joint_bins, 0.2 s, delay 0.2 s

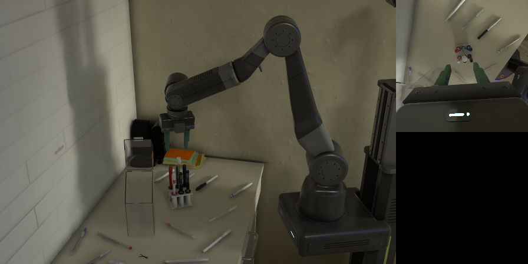R joints 13 29 85 -7 63 73, 517 -198 242, 3 -13 -99, -99 -13 -1, 54. Torso joints 416. Base. Camera 630 1256 977, -12 -90 -43, -99 13 -1

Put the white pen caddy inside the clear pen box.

128 128 128 128 128 128 104 128 128 128 128
